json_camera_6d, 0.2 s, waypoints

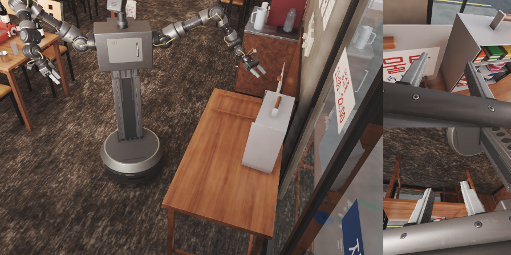R -781 -283 1791, 37 62 69, -25 -66 71, 46. L 456 -353 2019, 64 74 -20, -69 43 -59, 62. Base. Camera 1411, 7 -75 -66
{"right": {"position": [-0.781, -0.283, 1.791], "rotation": [-0.897, 0.433, 0.089, -0.246, -0.656, 0.714], "gripper": 0.046}, "left": {"position": [0.456, -0.353, 2.019], "rotation": [0.350, -0.513, -0.784, -0.687, 0.428, -0.587], "gripper": 0.062}, "base": [0.000, 0.000, 0.000]}

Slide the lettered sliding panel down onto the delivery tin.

{"right": {"position": [-0.781, -0.282, 1.790], "rotation": [-0.897, 0.434, 0.089, -0.246, -0.655, 0.715], "gripper": 0.046}, "left": {"position": [0.504, -0.366, 2.072], "rotation": [0.472, -0.514, -0.716, -0.446, 0.561, -0.697], "gripper": 0.062}, "base": [0.000, 0.000, -0.001]}
